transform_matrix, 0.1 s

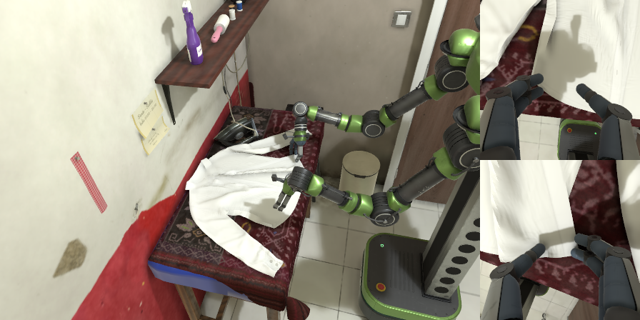R 673 -119 19, 15 14 -98, 46 -88 -5, 42, tips 0 -32 146, 12 30 147, -12 24 145. L 669 248 89, 40 8 -91, 1 -100 -8, 50, tips 0 34 146, 12 -33 146, -12 -33 147. Camera 437 1184 1233, 28 -68 -68, -95 -30 -9
right matrix: 0.872 0.465 0.153 0.673 0.447 -0.884 0.138 -0.119 0.199 -0.052 -0.979 0.019; gripper: 0.042; thumb: 0.000 -0.032 0.146; index: 0.012 0.030 0.147; middle: -0.012 0.024 0.145
left matrix: 0.917 0.007 0.400 0.669 -0.027 -0.996 0.080 0.248 0.399 -0.084 -0.913 0.089; gripper: 0.050; thumb: 0.000 0.034 0.146; index: 0.012 -0.033 0.146; middle: -0.012 -0.033 0.147

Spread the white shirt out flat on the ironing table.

right matrix: 0.893 0.445 0.064 0.686 0.441 -0.895 0.075 -0.144 0.090 -0.039 -0.995 0.015; gripper: 0.047; index: 0.012 0.031 0.146; middle: -0.012 0.035 0.148
left matrix: 0.917 0.007 0.400 0.669 -0.027 -0.996 0.080 0.248 0.399 -0.085 -0.913 0.089; index: 0.012 -0.034 0.146
